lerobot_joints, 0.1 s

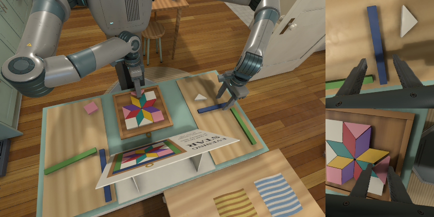R joints 85 18 -99 134 -112 92 27, 426 -23 54, 22 0 -98, -98 0 -22, 35. L joints 99 54 -114 99 93 -73 -48, 604 370 53, 0 0 -100, -100 2 0, 62. Torso joints 709. Base. Camera 903 -83 701, -47 20 -86, 31 95 5
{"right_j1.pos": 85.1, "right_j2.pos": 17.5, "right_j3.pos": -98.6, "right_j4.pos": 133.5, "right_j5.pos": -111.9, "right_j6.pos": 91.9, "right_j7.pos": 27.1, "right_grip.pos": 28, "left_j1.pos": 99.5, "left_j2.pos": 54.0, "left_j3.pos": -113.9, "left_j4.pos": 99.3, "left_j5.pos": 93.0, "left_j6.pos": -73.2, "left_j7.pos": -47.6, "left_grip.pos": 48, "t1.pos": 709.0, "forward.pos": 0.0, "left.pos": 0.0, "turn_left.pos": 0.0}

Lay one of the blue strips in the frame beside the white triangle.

{"right_j1.pos": 84.4, "right_j2.pos": 17.7, "right_j3.pos": -99.3, "right_j4.pos": 133.5, "right_j5.pos": -113.0, "right_j6.pos": 91.7, "right_j7.pos": 27.0, "right_grip.pos": 0, "left_j1.pos": 98.9, "left_j2.pos": 53.8, "left_j3.pos": -114.1, "left_j4.pos": 99.3, "left_j5.pos": 92.2, "left_j6.pos": -72.6, "left_j7.pos": -47.1, "left_grip.pos": 27, "t1.pos": 708.8, "forward.pos": 0.0, "left.pos": 0.0, "turn_left.pos": 0.0}
